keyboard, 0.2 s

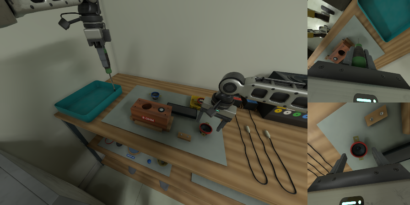R 249 375 295, -1 100 1, -82 -1 57, 76. L -205 150 444, 1 100 1, -23 -1 97, 29. Base. Head 0 40. Camera 1293, 0 64 77, 100 0 0

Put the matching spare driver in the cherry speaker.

R> f10 w1 k1 l1 L> x29
